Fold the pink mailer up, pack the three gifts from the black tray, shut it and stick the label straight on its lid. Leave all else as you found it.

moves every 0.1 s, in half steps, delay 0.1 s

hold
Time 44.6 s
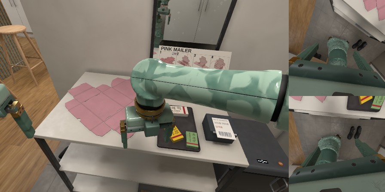C540 R506600313500600500598500520110e559521270 L423580300500600499598500519110e413538230

Le492500501
Le480500503
hold
hold
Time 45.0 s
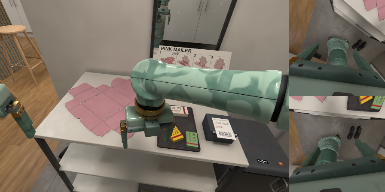C540 R506600314500600500598500520110e559521270 L423580300500600499598500519110e411538231

hold
L501498498
B501501499
B504503496
B508507492
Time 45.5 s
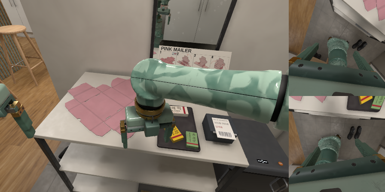C540 R506600314500600500598500519110e558521270 L423580300500600499598500519110e410538231

B513510488
B517512485
B519515482
B522518479
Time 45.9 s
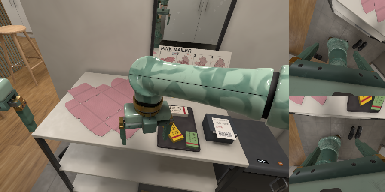C540 R505600317500600500599500516110e556521271 L421580306500600499599500515110e407538237

B526519476
R498498499 B528521474
B529522473
B531523472
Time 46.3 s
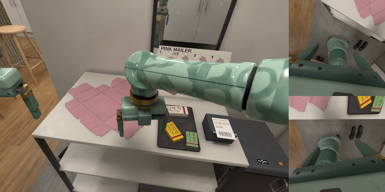C540 R503600323500600500600500509110e550521274 L418580318500600499600500509110e399538250

B531524471
B531524471
B531523472
B529522473
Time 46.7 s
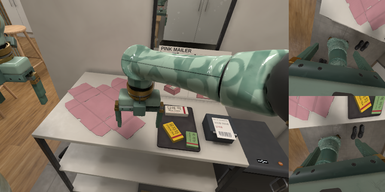C540 R500600331500600500600500501110e543521278 L416580333500600499600500500110e390538267

B528521474
B525519476
B522517479
B519515482
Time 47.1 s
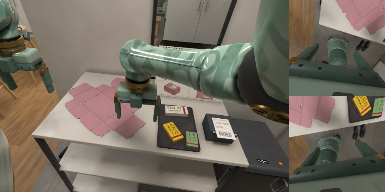C540 R499600338500600500600500493110e538521282 L415580347500600499600500492110e384538283

B516513485
B512510489
B509506493
B504503496
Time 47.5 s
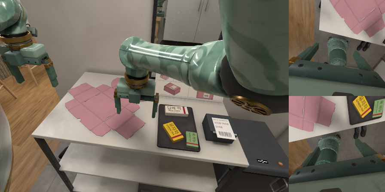C540 R498600342500600500599500489110e534521284 L414580355500600499599500488110e381538293

hold
hold
hold
hold
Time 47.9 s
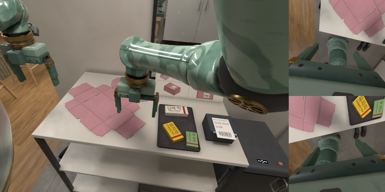C540 R498600343500600500599500488110e534521285 L414580356500600499599500487110e381538294

hold
hold
hold
L500498500
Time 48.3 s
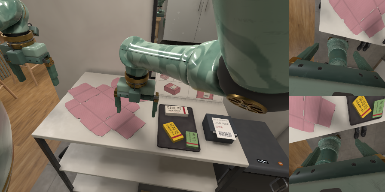C540 R498600343500600500599500488110e534521285 L414580356500600499599500487110e381538294

L507496507501502498500
L518488523505508496500e494492525
L533478543510514493500e486482547
L541470562513518489500e482472566
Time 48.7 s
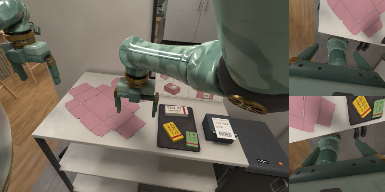C540 R498600343500600500599500488110e534521285 L416579358501600501599499485110e380537296

L545460577515522489500e477460580
L541454589518524489500e471446590
L529446600520522490500e465432596
L512440610520518492500e462420596
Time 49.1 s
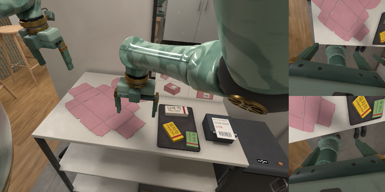C540 R498600343500600500599500488110e534521285 L425571374508599511595495470110e376529313

L491432617520512492500e460410589
L474426622522506494500e458404578
L458420620524502495500e460406562
L446418612524498495500e462412549
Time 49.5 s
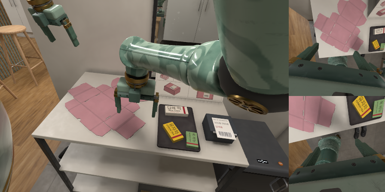C540 R498600343500600500599500488110e534521285 L424558399514596524592497461110e369510332

L444420600522496494500e464422536
L450430580519494494500e470438525
L462450552514494498500e479458515
L480470528e488476506
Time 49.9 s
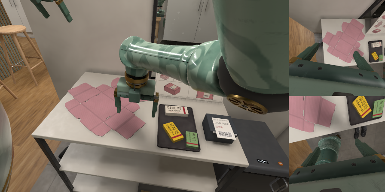C540 R498600343500600500599500488110e534521285 L413542420516591539593499463110e362494340

L493490510503500500500
hold
hold
hold
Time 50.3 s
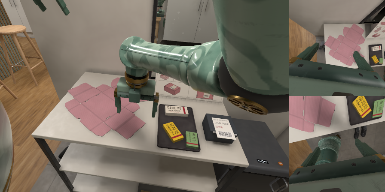C540 R498600343500600500599500488110e534521285 L410538424516589542593500464110e361491341

R499498502
R501490513501504498500
R505472538502512497500e494486528
R505450568504520498500e491472550
R506426594505526496500e486460567
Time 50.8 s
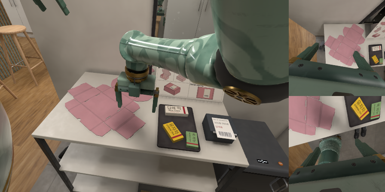C540 R498596348502600501598499482110e533520287 L410538424516589542593500464110e361491341

R508400612509532494500e482446579
R507378619509538494500e479434584
R507366614511538495500e478424581
R505360602512536494500e478420571 L500498497
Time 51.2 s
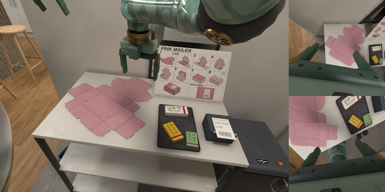C540 R500574372506600506591497458110e530509303 L410538424516589542593500464110e361491341

R505364588512534497500e478422561
R503382567511528498500e483428547
R502408546508520499500
R501446526506512499500
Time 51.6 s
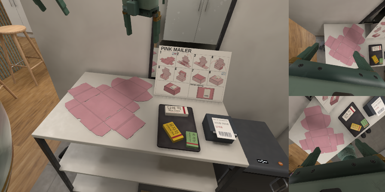C540 R501547390510599512579499438110e525493316 L410538424516589542593500464110e360491341

R501478508
R500494500
hold
hold
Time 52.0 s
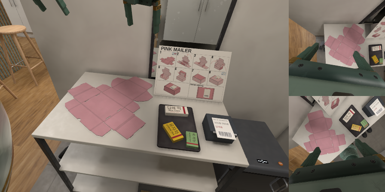C540 R501542392511599513576500436110e524489318 L410538424516589542593500464110e360491341

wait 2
R500504500 L500502500
R500508500e499510502 L500508500e501514498
R498516499e500518500 L501516498e501526498
R500522497e500526500 L500522497e501532498
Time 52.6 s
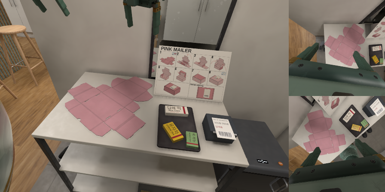C540 R501544392511599513577500436110e524490318 L410540424516589542593500464110e361492341

R501526498e500530500 L500526500e501536498
R500534500e499538502 L500536500e500542500
R500540500e500544503 L498542499e500550500
R500546500e500548500 L498544499e500552500
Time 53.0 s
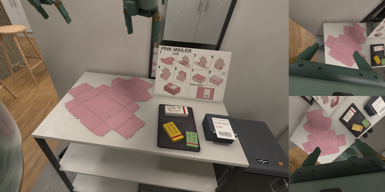C540 R501551392511599513577500436110e524496318 L410547424516589542593500464110e361500341

R501552498e500550500 L500552500e501554498
R501554498e500550500 L500552500e501554498
R501548498e502548501 L500548497e500552500
R498542499e500546503 L500542500e497548500
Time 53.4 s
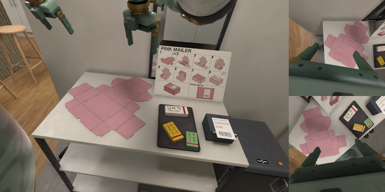C540 R501562392511599513577500436110e524507319 L410558424516589542593500464110e362511340

R498542499e500546503 L498542499e499548502
R500542497e502544501 L498542499e499548502
R501540498e503542502 L500540500e499544502
R500538500e502540504 L500536500e498544503
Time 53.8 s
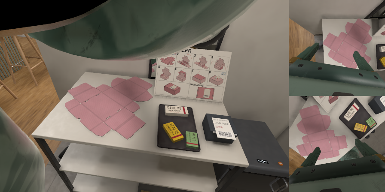C540 R501571392511599513577500436110e525517319 L410567424516589542593500464110e361522341

R498538499e502542504 L500538500e496546502
R498540499e503544502 L498540499e496548502
R498544499e503544502 L500544497e498548503
R500538500e505540504 L501538498e498544503
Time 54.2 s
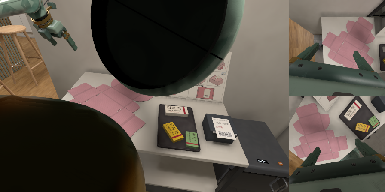C540 R501580392511599513577500436110e526526319 L410576424516589542593500464110e361531341

R501536498e505540504 L501536498e498544503
R501538498e505542504 L500538500e498544503
R501540498e504542505 L500540500e498546503
R500540500498500499500e504542505 L500540500e496546505
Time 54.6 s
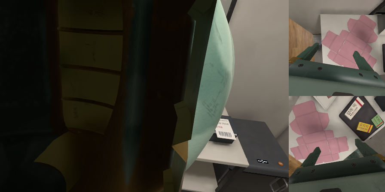C540 R501589392511599513577500436110e527535320 L410584424516589542593500464110e360541342

R500538500e505542506 L500540500e495548504
R498542499e506546505 L500542500e495550504
R500546497e508548503 L500546497e495552504
R498544499e508546503 L500544497e495550504
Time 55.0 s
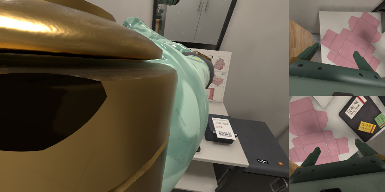C540 R501598392511599513577499436110e528544321 L410593424516589542593500464110e359551343

R500540500e508544503 L498540499e496548505
R500538500e509542504 L500538500e496548505
R501542498e509544504 L500542500498498499500e496550505
R501542498e509546504 L500542500e495550506
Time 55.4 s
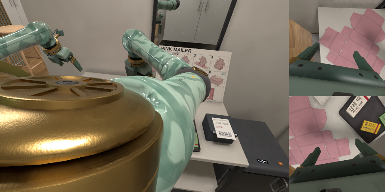C540 R501607392511599513577500436110e529554322 L410603424516589542593500464110e358562344

R500542500e508546506 L500542500500500500500e494550505
R500542500e508544506 L501542498e494550505
R498542499e509544504 L500544497e494550505
R498540499e511542505 L498540499e494550505
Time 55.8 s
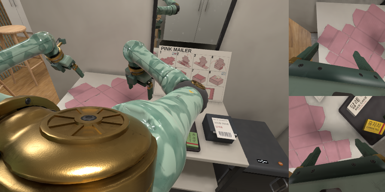C540 R501616392511599513577499436110e531564323 L410612424516589542593500464110e357573345

R501540498e511542505 L498540499e494550508
R501542498e511544505 L500542500e494550508
R498544499e510544507 L500542500e494550508
R500542500e510542507 L500540500e494550508
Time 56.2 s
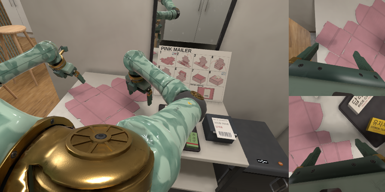C540 R501625392511599513577500436110e534573324 L410621424516589542593500464110e356583346

R500538500e511540508 L500538500e494550508
R501538498e511542508 L500540497e494552508
R500540497e513542507 L500540497e493550507
R500540500e511540508 L498538499e494548508
